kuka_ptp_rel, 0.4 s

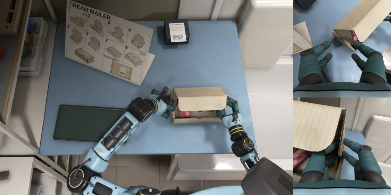R joints -10 10 -24 106 -55 -15 142, 539 -94 965, 97 21 -9, 22 -96 14, 0, tips 19 -6 129, 19 8 131, -19 4 130, -19 -10 131. L joints 27 55 -30 122 63 -69 88, 499 173 1038, 46 -42 -78, -71 -70 -4, 52, tips 19 34 131, 19 -34 131, -19 -34 131, -19 34 131. Torso joints 783. Base. Camera 12 248 2159, 41 0 -91, -1 -100 0

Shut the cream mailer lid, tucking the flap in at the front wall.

R: PTP_REL {A1 -0.18, A2 -0.14, A3 0.12, A4 0.02, A5 -0.26, A6 0.19, A7 0.09}
R: GRIP(0.2)
L: PTP_REL {A1 19.88, A2 -15.13, A3 -10.81, A4 -16.66, A5 7.28, A6 -17.14, A7 -16.49}
